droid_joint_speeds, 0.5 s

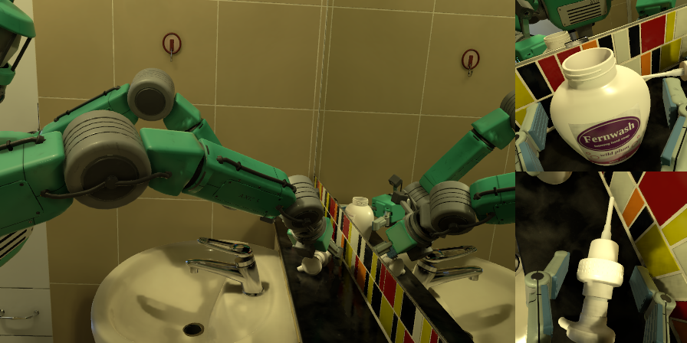R joints 115 -12 28 49 15 -33 127, 721 90 24, 37 60 -71, 85 -52 0, 66. L joints 126 -7 -17 95 143 -65 34, 728 258 56, 88 -45 -14, -45 -89 0, 109. Torso joints 224. Base. Camera 513 -740 384, 7 97 -21, 100 -7 5

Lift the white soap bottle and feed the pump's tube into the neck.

[0.00, 0.00, 0.01, 0.00, 0.00, 0.01, -0.01, 0.69, -0.01, 0.00, 0.00, -0.01, 0.00, -0.01, -0.01, 0.41, 0.000, 0.000, 0.000, 0.000]
